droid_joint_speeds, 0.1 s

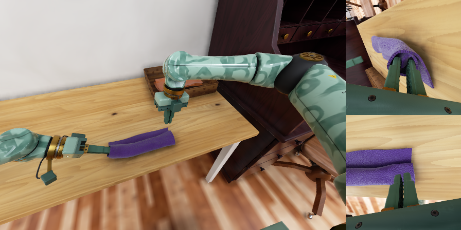R joints 108 30 -95 96 127 -93 82, 527 -82 873, -5 18 -98, 20 -96 -19, 4. L joints 108 62 -119 111 155 -38 173, 476 153 830, 4 -82 -58, 39 54 -75, 12. Torso joints 205. Base. Head -14 46. Camera 206 -20 1238, 68 -17 -72, -25 -97 0

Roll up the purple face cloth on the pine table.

[-0.09, -0.25, 0.09, -0.16, -0.08, -0.30, -0.93, 0.94, 0.01, 0.00, 0.00, 0.01, -0.01, 0.01, 0.01, 0.89, 0.000, 0.000, 0.000, 0.00, 0.00, 0.00]
